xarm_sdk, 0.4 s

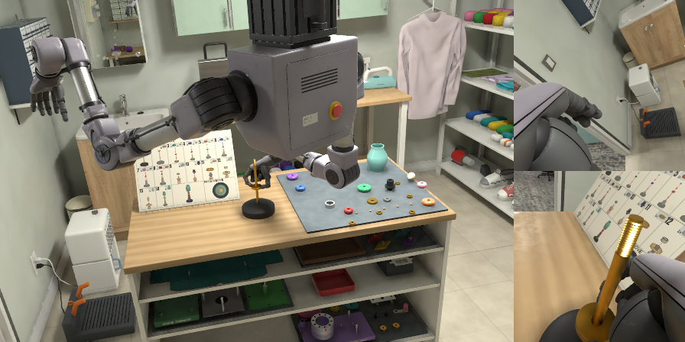R 450 -191 103, -14 35 -93, 96 29 -4, 23, tips 15 20 109, 23 72 109, 5 44 68, -12 41 60, -27 38 54. L 593 425 535, 0 0 -100, -100 0 0, 96, tips 15 12 123, 26 -105 124, 5 -106 125, -16 -106 122, -40 -102 103. Base. Camera -851 791 901, 73 -55 -41, -63 -77 -8
right.set_servo_cartesian([449.8, -190.9, 103.1, -177.6, -22.0, 106.0])
right.set_gripper_position(206)
right.move_thumb(15.3, 19.8, 108.7)
right.move_index(23.2, 71.7, 109.3)
right.move_middle(5.0, 44.3, 67.6)
right.move_ring(-11.5, 41.2, 59.9)
right.move_little(-27.3, 38.4, 54.3)
left.set_servo_cartesian([592.5, 424.5, 535.1, 180.0, 0.0, -90.0])
left.set_gripper_position(850)
left.move_thumb(15.0, 12.0, 123.1)
left.move_index(25.9, -105.4, 124.4)
left.move_middle(5.0, -106.2, 125.3)
left.move_ring(-16.1, -106.4, 121.7)
left.move_little(-39.7, -102.0, 103.2)
base.move(0.0, 0.0, 0.0)

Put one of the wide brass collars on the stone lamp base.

right.set_servo_cartesian([449.8, -191.0, 37.0, -177.8, -21.8, 105.9])
right.set_gripper_position(69)
right.move_thumb(16.1, 23.9, 107.9)
right.move_index(23.2, 67.8, 108.3)
right.move_middle(5.0, 44.3, 65.6)
right.move_ring(-11.5, 42.2, 57.8)
right.move_little(-27.3, 39.4, 53.3)
left.set_servo_cartesian([592.6, 424.5, 534.9, 180.0, 0.0, -90.0])
base.move(0.0, 0.1, 0.0)
